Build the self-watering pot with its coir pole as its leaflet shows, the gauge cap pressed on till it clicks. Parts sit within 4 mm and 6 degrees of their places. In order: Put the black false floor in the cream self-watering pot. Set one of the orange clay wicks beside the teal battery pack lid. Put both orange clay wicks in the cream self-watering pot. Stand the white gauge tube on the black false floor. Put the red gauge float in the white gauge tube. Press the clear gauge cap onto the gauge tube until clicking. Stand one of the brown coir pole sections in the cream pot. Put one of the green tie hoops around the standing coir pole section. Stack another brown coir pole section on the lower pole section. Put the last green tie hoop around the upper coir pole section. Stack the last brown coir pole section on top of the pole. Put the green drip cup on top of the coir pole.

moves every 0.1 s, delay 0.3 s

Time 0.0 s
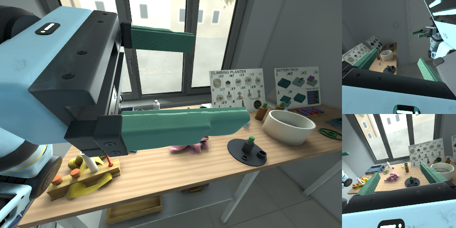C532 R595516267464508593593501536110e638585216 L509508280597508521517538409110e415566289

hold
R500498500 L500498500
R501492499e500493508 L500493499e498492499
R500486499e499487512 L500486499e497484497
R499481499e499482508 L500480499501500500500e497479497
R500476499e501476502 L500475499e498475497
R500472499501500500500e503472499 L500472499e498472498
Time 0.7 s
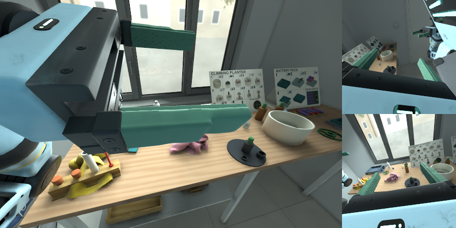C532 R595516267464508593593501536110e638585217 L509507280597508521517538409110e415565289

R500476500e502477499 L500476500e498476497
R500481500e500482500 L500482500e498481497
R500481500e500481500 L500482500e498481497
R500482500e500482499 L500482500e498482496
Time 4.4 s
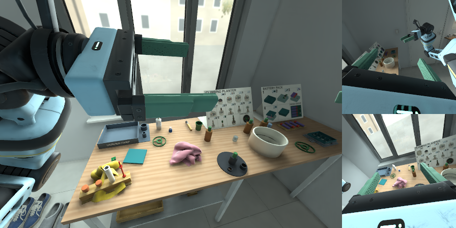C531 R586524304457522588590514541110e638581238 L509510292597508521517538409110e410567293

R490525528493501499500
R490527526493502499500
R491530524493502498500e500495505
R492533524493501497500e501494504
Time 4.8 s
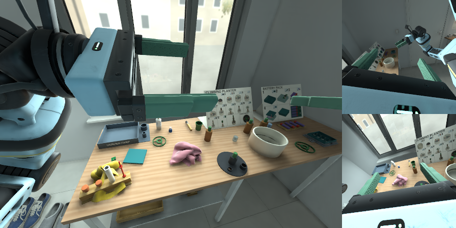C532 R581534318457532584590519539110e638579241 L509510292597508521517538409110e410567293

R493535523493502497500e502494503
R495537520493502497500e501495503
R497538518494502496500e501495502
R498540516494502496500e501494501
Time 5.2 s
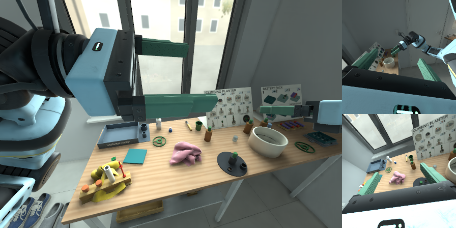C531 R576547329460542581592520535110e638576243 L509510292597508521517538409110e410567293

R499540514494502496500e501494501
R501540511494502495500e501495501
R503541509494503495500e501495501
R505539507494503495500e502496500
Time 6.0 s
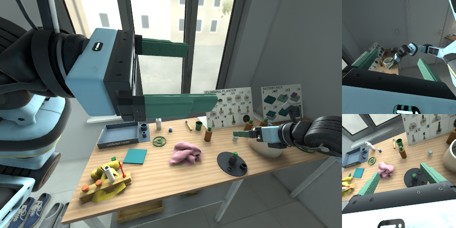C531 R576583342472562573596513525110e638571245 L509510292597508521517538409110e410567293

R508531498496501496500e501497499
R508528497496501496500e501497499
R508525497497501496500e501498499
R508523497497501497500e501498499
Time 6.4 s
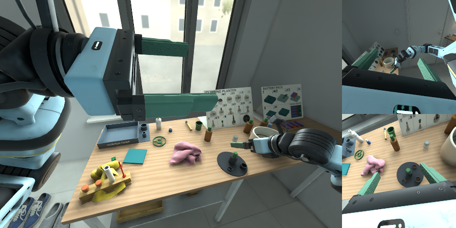C532 R579599342479569569597507523110e639570245 L509510292597508521517538409110e410567293

R507521496497501497500e501498499
R506516497e501498498
R505513497498500498500e500499500
R504511497498500498500
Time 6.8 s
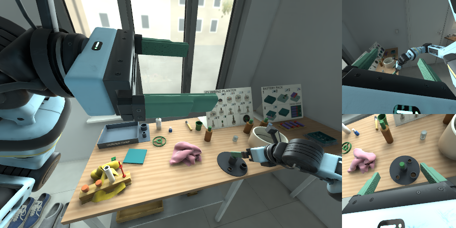C532 R582611341484573566598503521110e639569244 L509510292597508521517538409110e410567293

R502506499
R501504499
hold
hold
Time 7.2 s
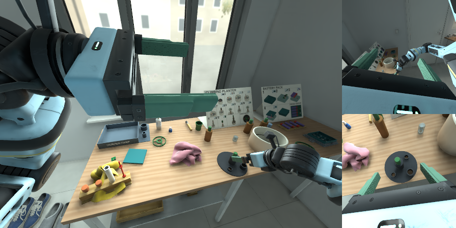C532 R585617340486576564598500521110e640568244 L509510292597508521517538409110e410567293

R500500500500500499460
R500500500499500499460
R500499500499500500460
R501499500500500500467
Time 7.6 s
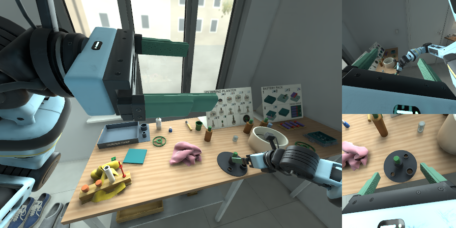C531 R585618339486576564598500520110e640569244 L509510292597508521517538409110e410567293

R501500500
hold
hold
hold
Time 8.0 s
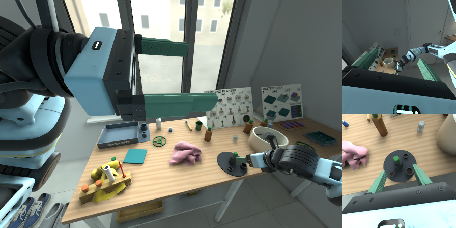C532 R585617339487576563598500520072e640568244 L509510292597508521517538409110e410567293

hold
R498507504
R496514510
R494523517
R493530522
R494529521e487516518
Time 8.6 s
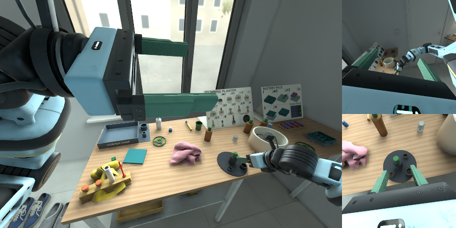C531 R585618340487576563598500520060e639569245 L509510292597508521517538409110e410567293

R495522518
R498514513
R498511508
hold
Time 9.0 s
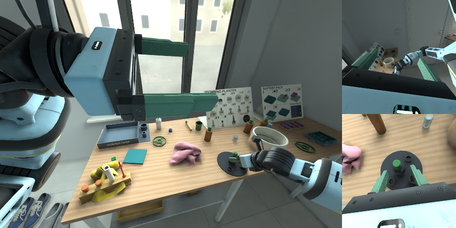C532 R582629347487576563598500521060e634577252 L509510292597508521517538409110e410567293

R500501501
hold
R500500500500500501460
R500500500500500501460
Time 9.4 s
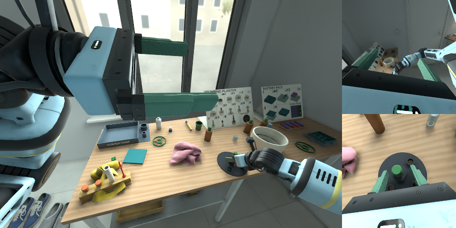C532 R581635352487576563598500521060e631580255 L509510292597508521517538409110e410567293

R501500500500500500460
R500500500500500500460
R500500500500500500490
R500500500500500500490
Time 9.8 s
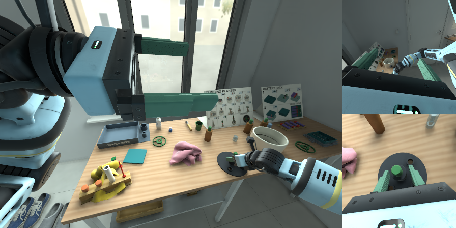C531 R581635353486576563598500521052e631580255 L509510292597508521517538409110e410567293

R500500500500500500490
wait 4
R500491500
R500481500500501500500
R505467503500504500500
R511458505500508500500
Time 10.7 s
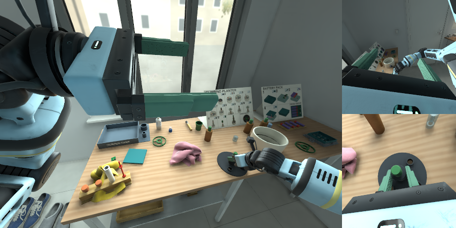C532 R581635352486576563598500520035e631580255 L509510292597508521517538409110e410567293

R523454511500513500500
R534457517500516500500e501483507
R543465520500518500500
R549472523501520500500
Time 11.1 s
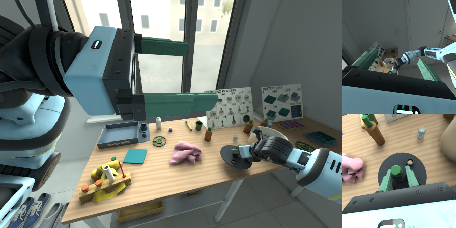C532 R585619354492576564599500512035e633575255 L509510292597508521517538409110e410567293

R551479524500521500500
R552483525500521500500
R553487525501520500500
R553490525501519499500
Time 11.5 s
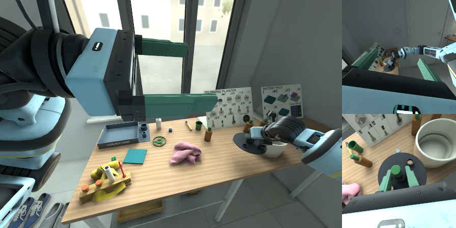C532 R605605364511576564598501483035e632570259 L509510292597508521517538409110e410567293

R550497523500516499500
R541505519500512499500
R526511512501507499500
R511512506501504499500
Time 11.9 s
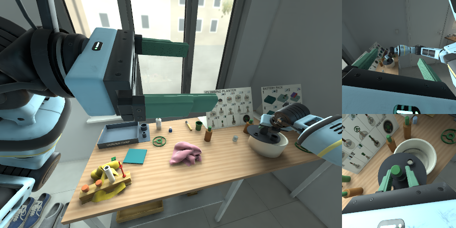C532 R628600376529576558589500455035e626568267 L509510292597508521517538409110e410567293

R504509502
R501504501
R501502500500500500500
hold
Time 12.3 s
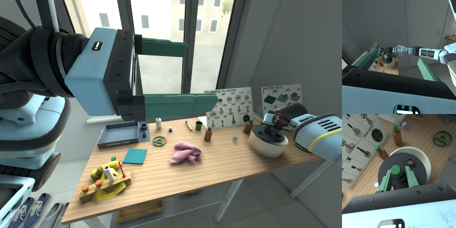C532 R637604381535576555584500446035e621568273 L509510292597508521517538409110e410567293

hold
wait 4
R505500501
R511501503
R516503505
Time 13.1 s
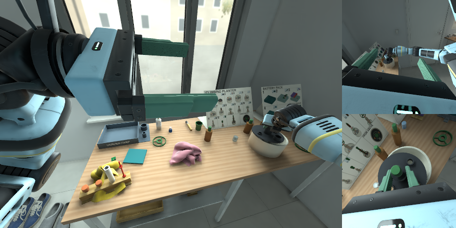C532 R638605381535576555584500446035e621569273 L509510292597508521517538409110e410567293

R518506506
R513507504
R506507502
R502505501
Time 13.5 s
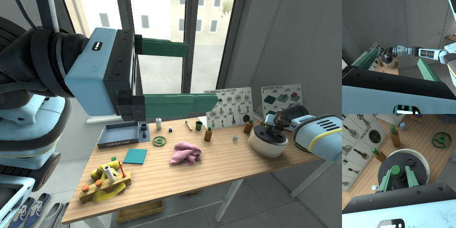C532 R642606382535576555584500446035e620569275 L509510292597508521517538409110e410567293

R501503500
hold
hold
hold
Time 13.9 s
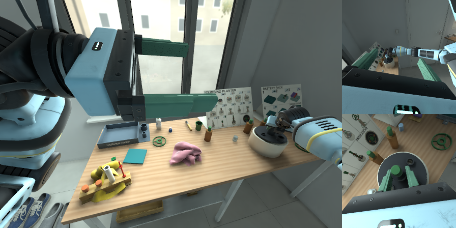C532 R646609383535576555584500446035e618569277 L509510292597508521517538409110e410567293

R500503500
R500506499
R499507499
R500505500
hold
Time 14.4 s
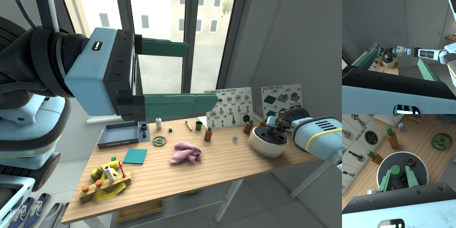C532 R646609383535576555584500446035e618569276 L509510292597508521517538409110e410567293

R500501500
hold
hold
R500509500
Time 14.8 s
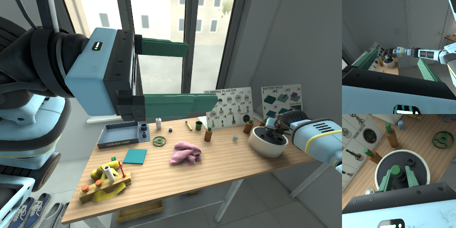C532 R646612383535576555584500446035e617570276 L509510292597508521517538409110e410567293

R500518500
R500525500
R500526500
R499521500
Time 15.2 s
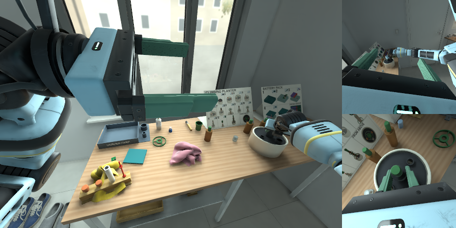C531 R646615383535576555584500446035e617571277 L509510292597508521517538409110e410567293

R500512500
R500505500
hold
hold
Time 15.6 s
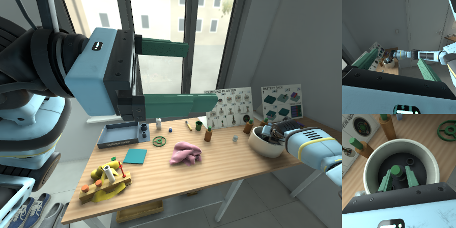C532 R646625383535576555584500446035e615575277 L509510292597508521517538409110e410567293

R500500500
hold
hold
hold
hold
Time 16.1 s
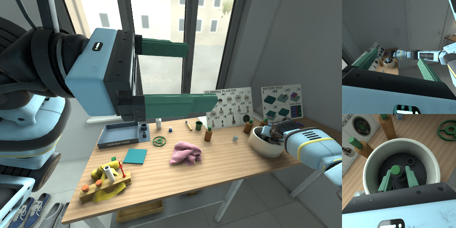C531 R646625383536576555584500446035e614575278 L509510292597508521517538409110e410567293

hold
hold
hold
R500500500500500500516
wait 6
R498496497
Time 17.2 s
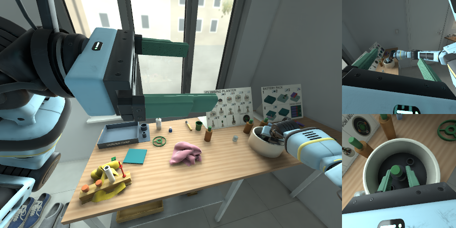C532 R646625383536576555584500446044e614575277 L509510292597508521517538409110e410567293

R495490493
R492481486
R487472480
R478467477499499501500
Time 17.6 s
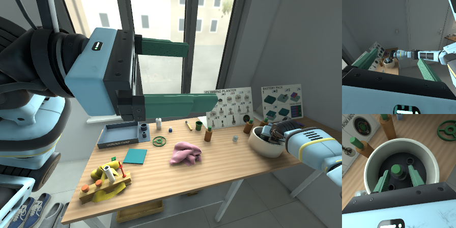C532 R645624382536576555584500446051e615575277 L509510292597508521517538409110e410567293

R468467476498496501500
R459470478498494501500
R453476481497493502500
R452482485497493502500
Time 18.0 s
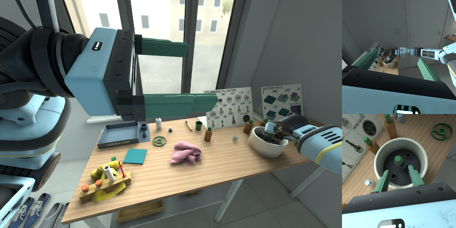C531 R638612373534576555585500447051e625573268 L509510292597508521517538409110e410567293

R454486489498494502500
R462490493498495501500
R474493496
R486496498499499501500
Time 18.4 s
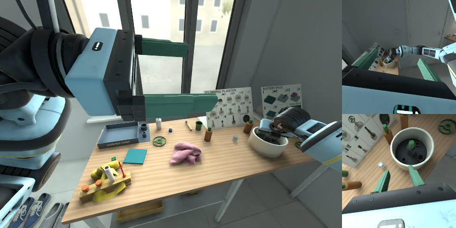C531 R618602365528579555590500456051e629570263 L509510292597508521517538409110e410567293

R495499499
R499500500
hold
R500500500
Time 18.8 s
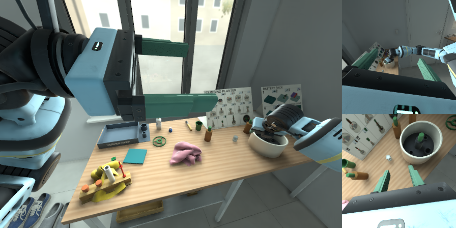C532 R609599363525580555591500459051e628570265 L509510292597508521517538409110e410567293

B499500503
B497499513
B495498525
B493497537
B490496548
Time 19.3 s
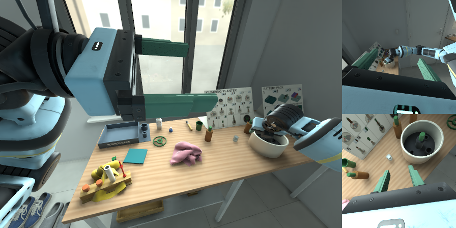C532 R608599363525580555591500459051e628570264 L509510292597508521517538409110e410567293

B488496557
B487495564
B486494570
B486494573
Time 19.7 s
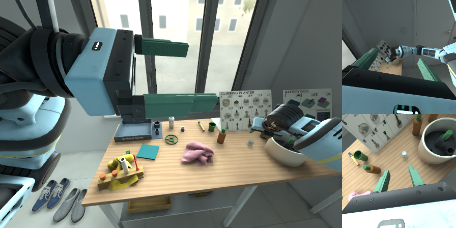C532 R608599363525580555591500459051e629570262 L509510292597508521517538409110e412567295

B486494574
B485494573
B485494571
B487495565
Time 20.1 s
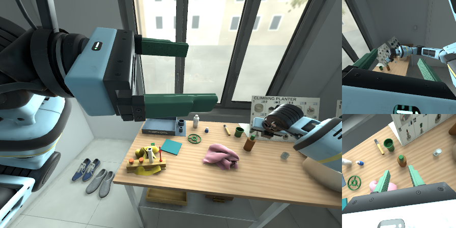C531 R608599363525580555591500459051e629570262 L509510292597508521517538409110e412567296

B489496559
B490496549
B492497539
B495498528
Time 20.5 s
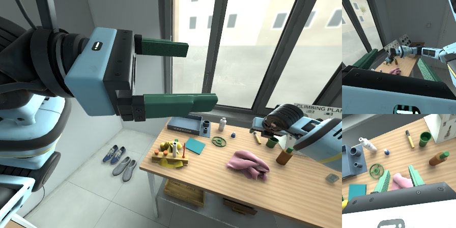C531 R608599363525580555591500459051e629570263 L509510292597508521517538409110e412567296

B497499515
hold
hold
hold
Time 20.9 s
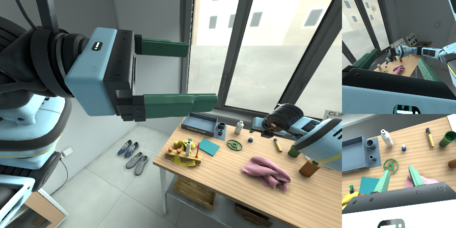C531 R608599363525580555591500459051e628570265 L509510292597508521517538409110e410567294

hold
hold
R492501495500500500489
R482502490
R469504484501500499500
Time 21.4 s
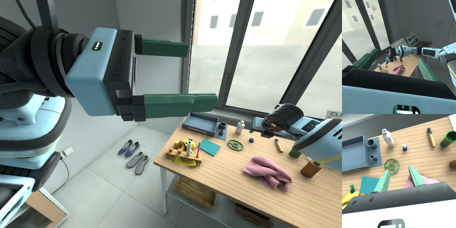C532 R608599363525580555591500459051e628570265 L509510292597508521517538409110e410567293

R457506478502500499500
R450508475502500499500
R446508474502501499500
R444508476502501499500
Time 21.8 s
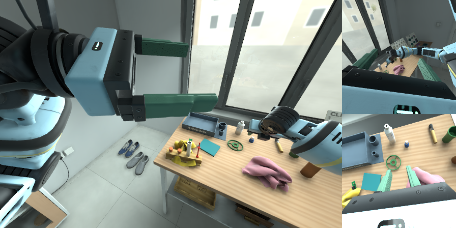C532 R600600359525579555591500459040e628571265 L509510292597508521517538409110e410567293

R442508478503500499500e477511521
R441508480503500498500e474500527
R441507483503501498500e470488532
R440507487503501499500e464481536
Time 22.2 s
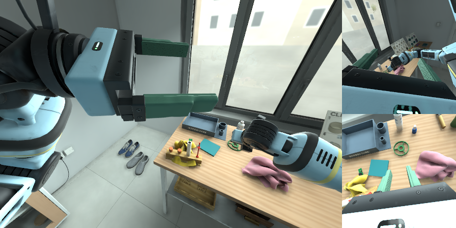C531 R580603349527577558591500458040e622577269 L509510292597508521517538409110e410567293

R440508492503500499500e457477537
R439509499502500499500e448473537
R440507506502501499500e442471533
R439508511502501499500e437470527
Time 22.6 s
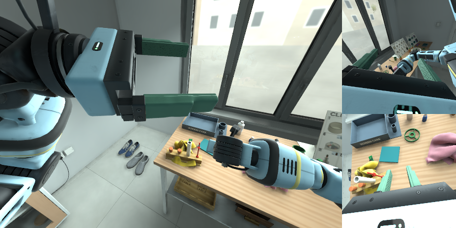C531 R551607339529573562590500457040e609573283 L509510292597508521517538409110e410567293

R441509516502500499500e435472520
R449512521502500499500e442487511
R459517522e453505504
R476516519501499500500
